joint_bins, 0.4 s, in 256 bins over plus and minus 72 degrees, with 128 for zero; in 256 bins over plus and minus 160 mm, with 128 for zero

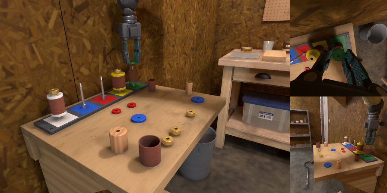R joints 133 40 16 69 -42 -68 53, 848 -587 1016, 1 0 -100, -82 -57 -1, 37. Torso joints 603. Base. Camera 631 208 1165, 19 -91 -37, -98 -19 -4

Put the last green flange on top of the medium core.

126 129 129 129 127 129 129 62 128 128 128 128
